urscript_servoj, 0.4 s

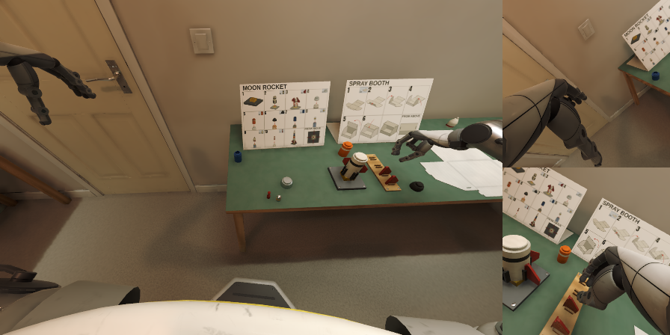R joints 26 79 -26 93 92 -48 1, 643 -531 127, 3 19 -98, 97 23 7, 18, tips 16 34 134, 25 67 135, 7 68 136, -11 43 71. L joints 9 85 31 128 87 -95 38, 469 480 383, 0 0 -100, -100 0 0, 104, tips 9 10 133, 25 -112 135, 7 -113 135, -11 -113 131. Torso joints 637. Base. Camera 131 7 592, 65 6 -76, 9 -100 0
servoj([0.4593, 1.3844, -0.4509, 1.6181, 1.6009, -0.8430, 0.0119]) # right
rq_move(212) # right
set_thumb([0.016, 0.034, 0.134]) # right
set_index([0.025, 0.067, 0.135]) # right
set_middle([0.007, 0.068, 0.136]) # right
set_ring([-0.011, 0.043, 0.071]) # right
servoj([0.1493, 1.4865, 0.5400, 2.2332, 1.5155, -1.6572, 0.6558]) # left
rq_move(0) # left
set_thumb([0.009, 0.010, 0.133]) # left
set_index([0.025, -0.112, 0.135]) # left
set_middle([0.007, -0.113, 0.135]) # left
set_ring([-0.011, -0.113, 0.131]) # left
set_torso([0.637])
set_base([0.000, 0.000, 0.0000])

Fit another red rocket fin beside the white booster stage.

servoj([0.3817, 1.3254, -0.4969, 1.6006, 1.4539, -0.7183, 0.1123]) # right
set_thumb([0.016, 0.033, 0.134]) # right
set_middle([0.007, 0.068, 0.135]) # right
set_base([0.000, 0.000, -0.0002])
